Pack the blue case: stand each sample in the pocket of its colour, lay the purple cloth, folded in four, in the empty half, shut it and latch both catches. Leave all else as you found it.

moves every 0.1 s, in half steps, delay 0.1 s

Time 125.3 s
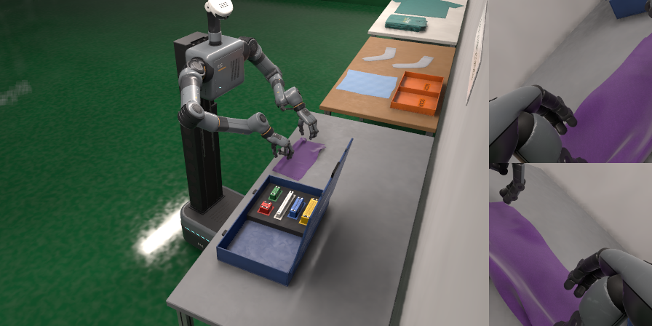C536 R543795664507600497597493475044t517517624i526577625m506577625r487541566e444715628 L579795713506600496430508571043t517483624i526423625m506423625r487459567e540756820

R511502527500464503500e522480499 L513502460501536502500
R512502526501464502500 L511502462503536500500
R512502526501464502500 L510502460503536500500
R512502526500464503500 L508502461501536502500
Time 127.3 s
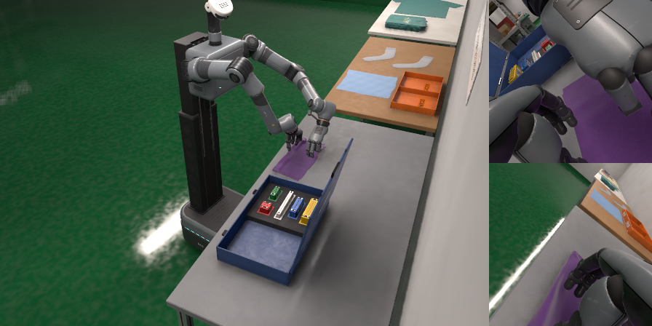C536 R558797690500600500550500586044t517517624i526577625m506577625r487541566e495679657 L582797677500600500549500587043t517483624i526423625m506423625r487459567e566737779

hold
R500520500500502500500 L491520504500502500500
R500540500500504500500 L483540508
R501546502500504500500 L485546506502502499500
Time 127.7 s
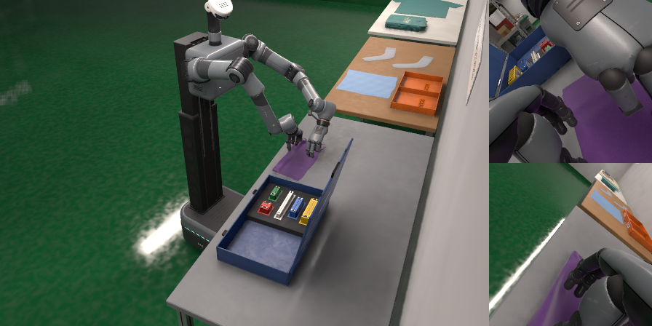C536 R558798690500600500550500587044t517517624i526577625m506577625r487541566e495681657 L581798677500600499550500586043t517483624i526423625m506423625r487459567e565738779

R501538502 L491540504502502499500
R502532499 L494532502500502500500
R499526498 L497526502
R498516501 L498514501
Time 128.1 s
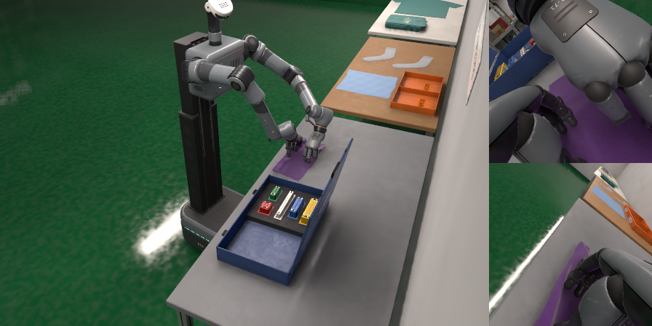C536 R558806691500600500551500586044t517517624i526577625m506577625r487541566e496689656 L579806678500600500551500586043t517483624i526423625m506423625r487459567e563741778

L500510503
Rt500506500i500495500m500495500 Lt500493500i500505500m500504500
hold
Lm500504500
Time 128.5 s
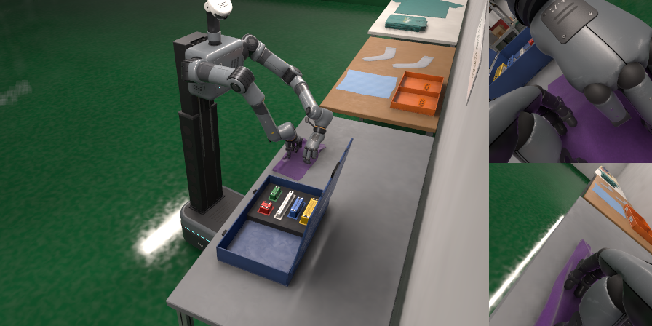C536 R558808691500600499552500586043t516516624i526576625m506576624r487541566e497690656 L579808678500600499552501586042t517483624i526424625m506424624r487459567e563741778

Rt501505500i500495500m500495500 Lt500494500i500505500m500504500
Rt501505500m500495500 Li500505500m500504500
Rt501505500i500495500 Lt500495500i500505500m500504500
Rt501505500i500495500m500495500 Lt501494500i499506500m500504501
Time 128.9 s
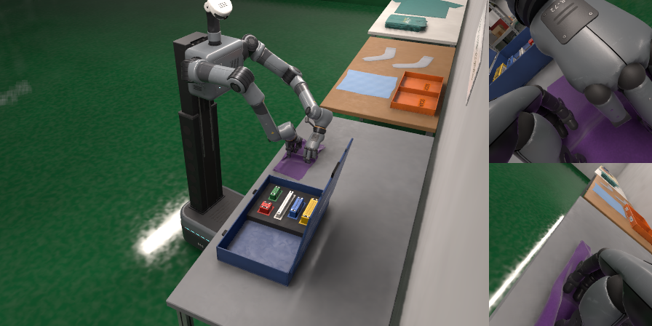C536 R558808691500600499552501586033t516520624i526570625m506570624r487541566e497690656 L578808678500600499552500586031t516477624i526429625m506429624r487459567e563741778

Rt501506500i500495500m500495500 Li499506500m500504501
Rt501506500i500495500m500495500 Lt501494500i499506500m500505500
Rt501507500i500495500m500495500 Lt500494500i499506500m500506500
Rt501507499i500495500m500495500 Lt500494500i499506500m500505500
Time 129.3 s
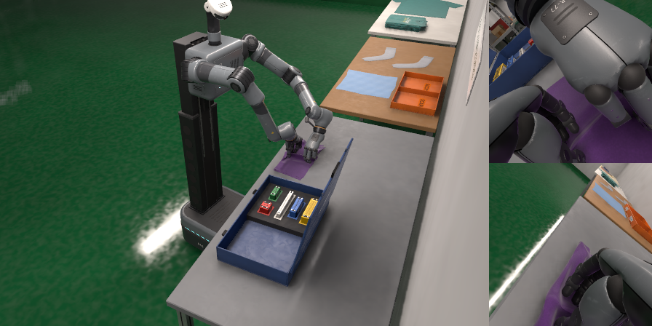C536 R558808691500600499552501586024t516523624i525565625m506564624r487541566e497690656 L578808678500600499552500586021t517472624i525435625m506435625r487459567e563741778

Rt501507499i500495500m500495500 Lt500494500i499507500m500505500
Rt501507500i500495500m500495500 Lt500493499i499507499m500506499
Ri500495500m500495500 Lt500493499i499508499m500506500
Rt500505500i500495500m500495500 Lt500493499i499507499m500505500
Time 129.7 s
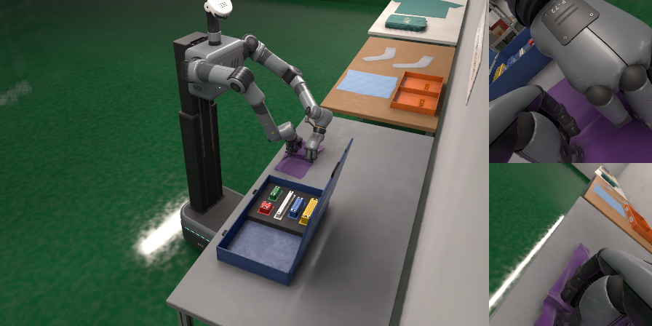C536 R558808691500600499551500586012t516530623i525559625m506558625r487541566e497690656 L578808678500600499552500586009t517466624i525441625m506441625r487459567e563741778

Rt500506500i499494500m500495500 Lt500498500i499507500m500505500
Rt500502500i499494500m500494500 Li500502499m500506499
Ri499493499m500499499 Lt501499499m500506499
Rt502511497i499494497m500495497 Lm500506499
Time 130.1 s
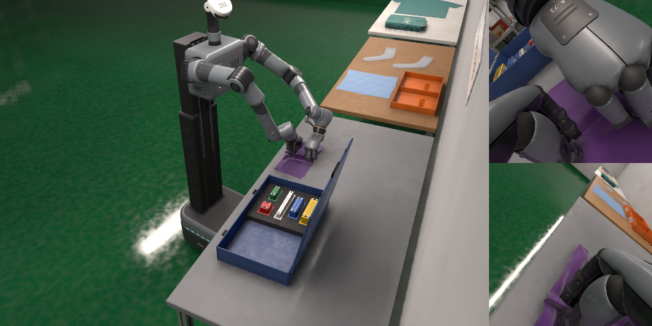C536 R558808691501600499551500586007t516531625i524555626m506555626r487541566e497690656 L578807678500600499552501586003t516465625i524445626m506446625r487459567e563741778

Rt503526491i499487494m500489494r500500498 Lt501491497i499507498m500503498
Rt506538483i498481491m500482490r500500497 Lt503476492i499514496m500509495r500500498
Rt506538481i498479490m500481489 Lt505464484i498520492m500514491r500500497
Rr500500497 Lt506461480i498523490m500516490
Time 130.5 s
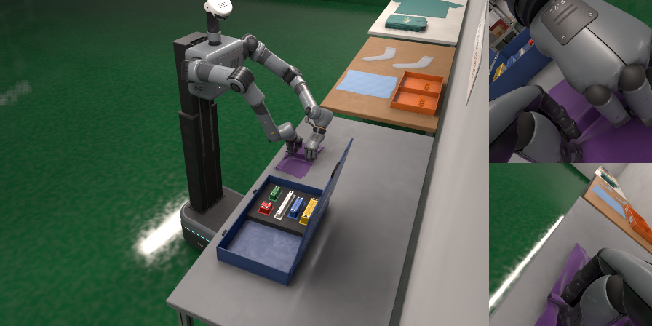C536 R558808691500600499552500586000t515536623i524552625m506553624r487541565e496690656 L578808678500600499552500586000t516464624i524445625m506449624r487459566e563741778

Rr500500497 Li498523489r500500497
Lr500500497
Rr500500497
Li498523489r500500497
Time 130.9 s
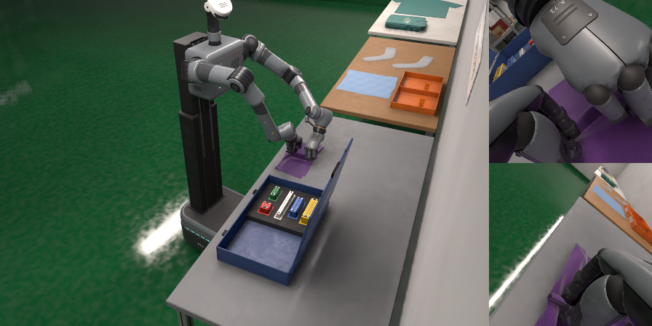C536 R558808691501600500552500586000t515537623i524552625m506553625r487541561e496690656 L578808678500600499552501586000t517461623i524445626m506449624r487459562e563741778

Rr500501497 Lm500517489
Lr500499497
R499500498r500501498 L504502502
R500482497r500501499 L504484502t506463480r500499498
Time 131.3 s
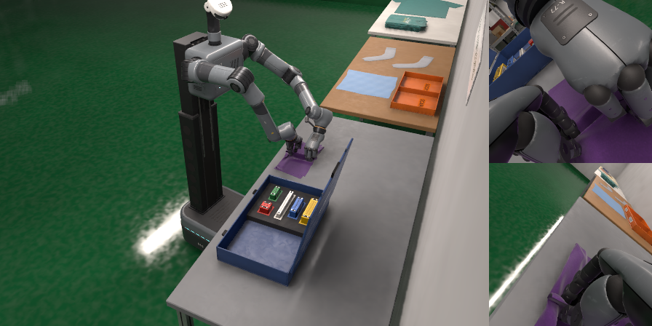C536 R558808691501600500552500586000t515537623i524552625m506553625r487542558e496690656 L578808678500600499552500586000t517461623i524445626m506450624r487459559e563741778

R502460499r500501499 L503462500r500499498
R500444500 L500444500e517476512
R497432502 L497430502r500499499
R497420502 L498418501
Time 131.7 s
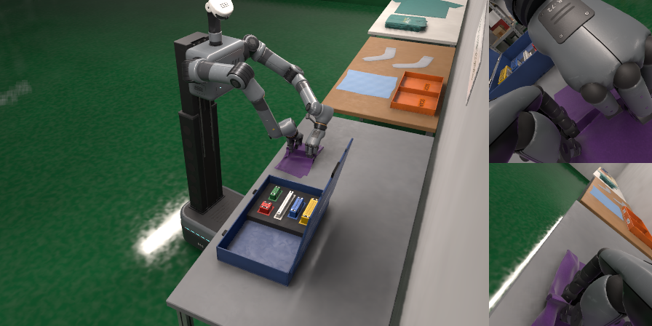C536 R559802690500600500552500586000t515537623i524552625m506553625r486543557e495683656 L579802678500600500552500586000t517460623i524445626m506449624r487458557e565739780

R500414500 L500414500
R500412500 L502410499
R501414502e476434515 L502412503
R504414505501498502500e474448505 L506412505500498500500
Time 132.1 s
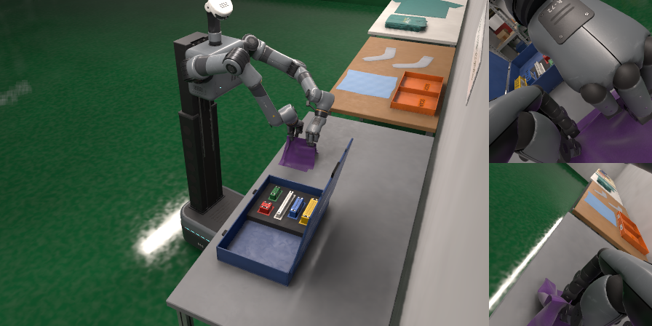C536 R559782690501600500552500586000t515537623i524552625m506553625r486543557e491668659 L579782678500600500552500586000t517460623i524445626m506449624r486457556e569732783

R509416508501496502500e474460502 L510416510500496500500
R516420511498494501500e479468506 L516420515501494502500
R522426516498492501500e489476508 L526426521501492502500
R529434521501490502500e498486511 L533432527500490500500
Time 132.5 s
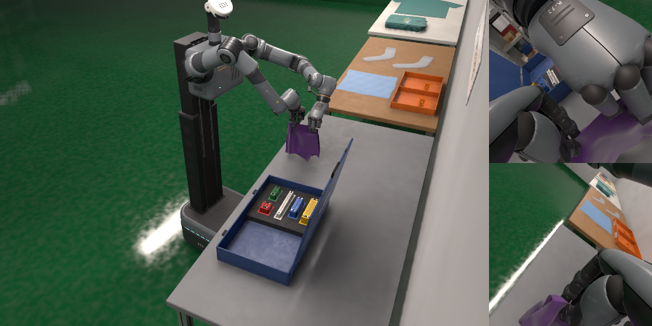C536 R561764692500600500549500587000t515537623i524552625m506553625r486543557e486658660 L581764681501600500549500587000t517460623i524445626m506449624r486457556e572725785

R530442523501488502500e504496509 L533440530500488500500
R523454520500490500500e504500505 L528454527500490500500
R515468514500494500500e502500503 L520468517500494500500
hold
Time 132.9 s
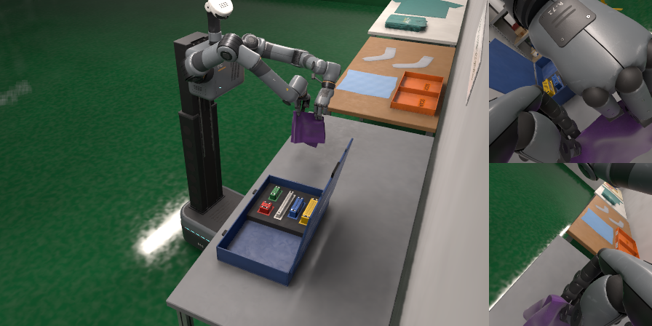C536 R566751697500600500543500590000t515537623i524552625m506553625r486543557e486656661 L588751687501600500542500591000t517460623i524445626m506449624r486457556e573720790

hold
R499500498
L500500500
hold
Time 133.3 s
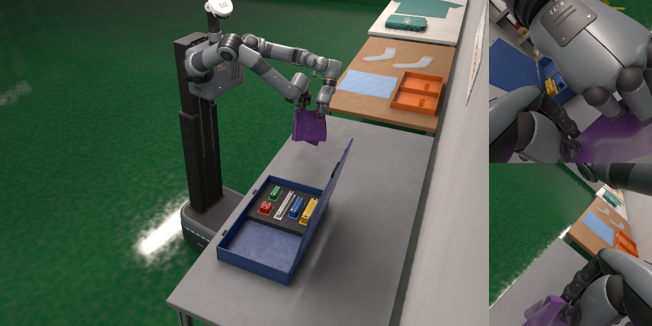C536 R567749697500600500542500591000t515537623i524552625m506553625r486543557e486656662 L588749687501600500542500591000t517460623i524445626m506449624r486457556e574719791

B498500497
B492500488
B484500474
R493498501 L493496501500500500500 B476501460
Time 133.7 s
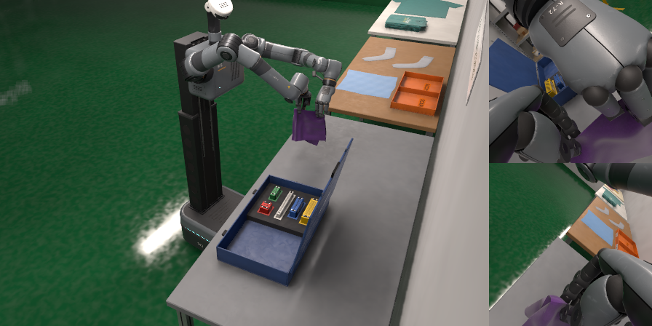C536 R566750697500600500543500590000t515537623i524552625m506553625r486543557e484656662 L587750687500600500543500590000t517460623i524445626m506449624r486457556e573719790

R489496499 L490494500 B469502448
Rt507537481 L492496499 B463502439
L494498500 B458503434
L499500501 B454503429
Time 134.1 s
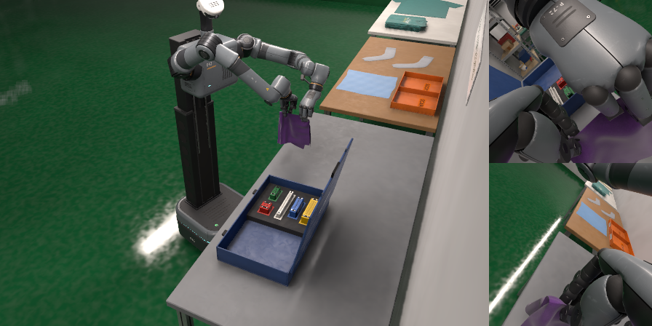C536 R549749690500600500554500584000t515537623i524552625m506553625r486543557e460656667 L569749677500600500554500584000t517460623i524445626m506449624r486457556e567719780

B453503426
B453503427
R499500502 B454503427
B457503432
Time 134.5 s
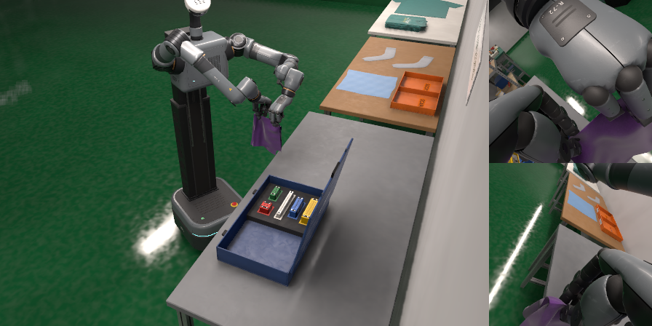C536 R513749684500600500573500569000t515537623i524552625m506553625r486543557e425656681 L529749667500600500573500569000t517460623i524445626m506449624r486457556e554719768

B461502439
B467502450
B474501461
R506502500 L507502498 B482501472
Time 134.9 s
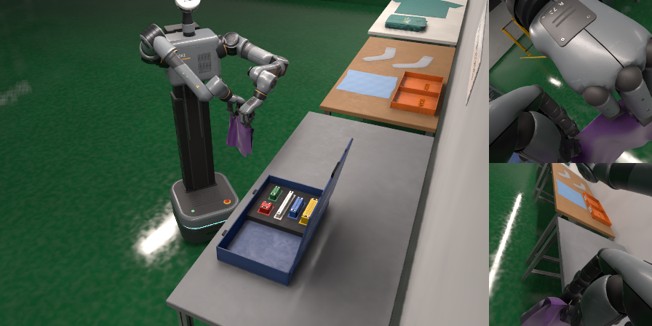C536 R485749686500600500584500554000t515537623i524552625m506553625r486543557e398656699 L498749666501600500584500554000t517460623i524445626m506449624r486457556e542719760

Rm500480488 B490501486
R506502495 L508502496 B499500495
B507500495
B514500487
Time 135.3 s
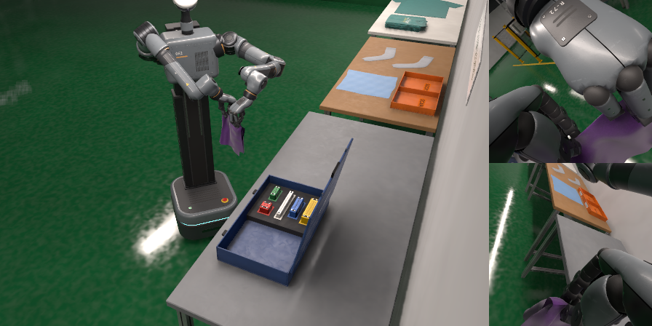C536 R478749687500600500587500549000t514537623i524552625m506553625r486543557e392656706 L490749667500600500587500549000t517460623i524445626m506449624r486457556e538719759

B520500478
L495502494 B527500470
B534499464
B539499458
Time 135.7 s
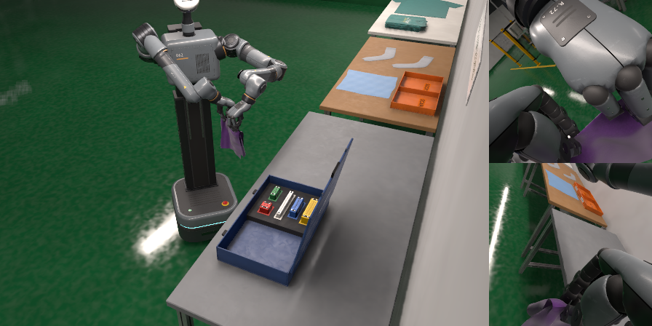C536 R475749677500600500589501545000t514537623i524552625m506553625r486543557e389656699 L486749656500600499589500545000t517460623i524445626m506449624r486457556e539719745

R499502496i498479490 L499502496 B545498454
R498502498 B550498450
B554497446
Ri498479490 L496500498i498523489 B558497443
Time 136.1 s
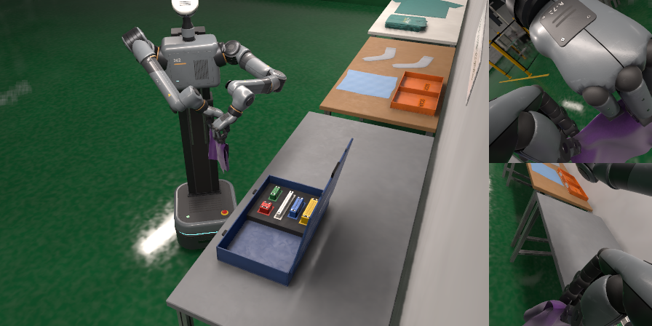C536 R463749652500600500595501533000t514537623i524551625m506553625r486543557e381656686 L471749630500600500594500533000t517459623i524446626m506449624r486457556e535719711

B561496439
B563496438
B565496436
B567496436
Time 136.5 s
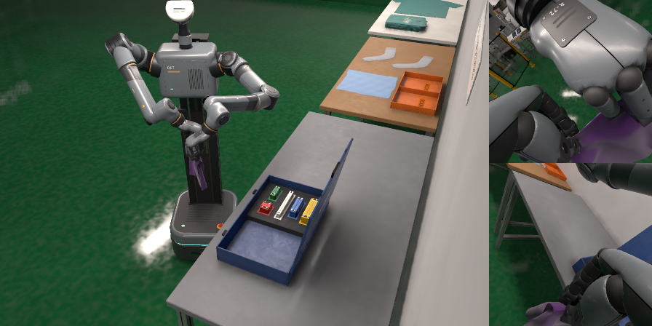C536 R441749621500600500599500515000t514536623i524551625m506553625r486543557e366656669 L444749598500600500599500515000t517459623i524446626m506449624r486457556e522719667

B566496436
B566496437
B565496437
B562496439
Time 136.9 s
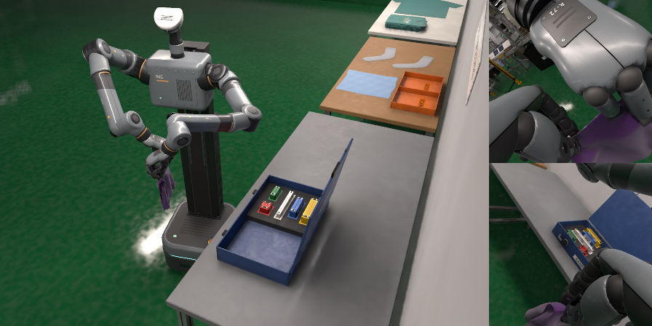C536 R415750595500600500600500498000t514536623i524551625m506553625r486543557e348656654 L415749572500600500600500498000t517459623i524446625m506449624r486457556e500719621

B559496443
B557496447
B552497452
B548497457
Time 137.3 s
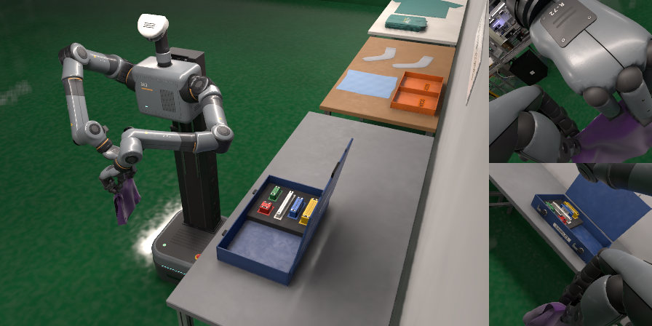C536 R379750572500600500597500477000t514536623i524551625m506553625r486543557e328656644 L374749549500600500597500478000t517459623i524446625m506449624r486457556e472719584

B542498462
B536498467
L502498503 B530498472
B523499478
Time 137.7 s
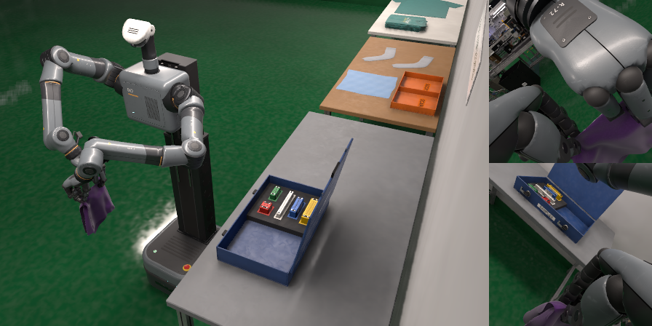C536 R355750560500600500594500466000t514537623i524551625m506553625r486543557e313656639 L347750538500600500594500466000t517459623i524446625m506449624r486457556e449719561

B516499486
R507498503 L507496503 B510499492
L508496501
L506498501 B501499503
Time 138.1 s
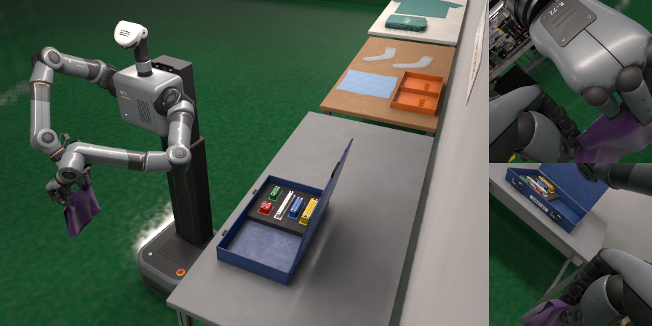C536 R345750556500600500592500461000t514537623i524551625m506553625r486543557e307656637 L336749535500600500592500461000t517459623i524446625m506449624r486457556e439719553

B502499509
B504499517
B505499525
B507499533
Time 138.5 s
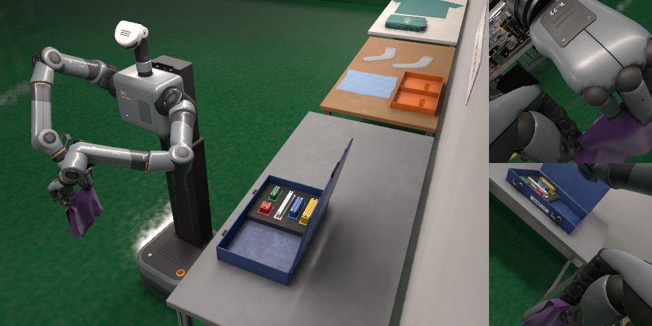C536 R348749555500600500593500463000t514537623i524551625m506553625r486543557e308656633 L339749533500600500593500463000t517459623i524446625m506449624r486457556e442719553

R503500498 L503500498 B508499540
R504498500 B510500547
L504498500 B511500553
B512500559
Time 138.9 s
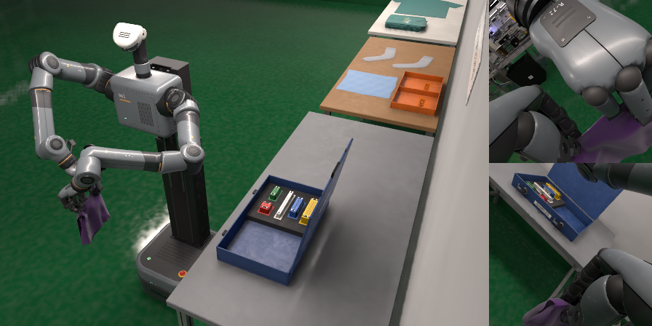C536 R359749546500600500596500474000t514537623i524551625m506553625r486543557e311656621 L353749524500600500597500474000t517459623i524446625m506449624r486457556e453719555

B514500565
R502500499500498500500 B515500570
B516500576
L502500499 B516501581
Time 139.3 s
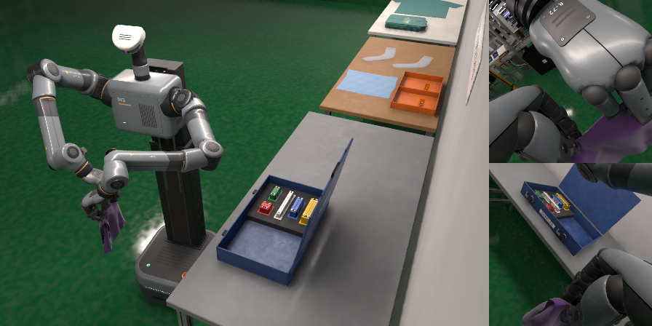C536 R379749536500600500600500491000t514537623i524551625m506553625r486543557e318656601 L377749513500600500600500491000t517459623i524446625m506449624r486457556e469719561

R502500501 L502500501500498500500 B517501584
B518501587
R502500502 B519501589
L500500500 B519501592
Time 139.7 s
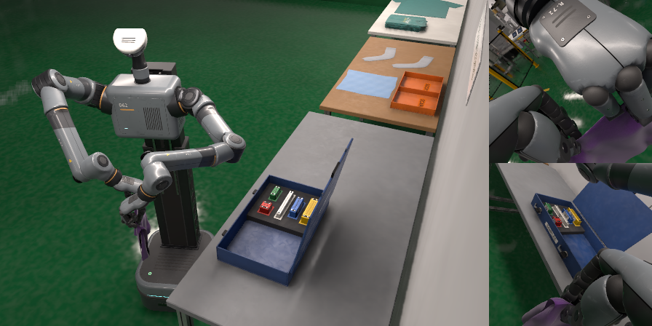C536 R407749528500600500599500514000t514537623i524551625m506553625r486543557e333656578 L411749505500600500599500514000t517459623i524446625m506450624r486457556e490719573

L502500500 B519501593
B520502593
B520502594
B519502593
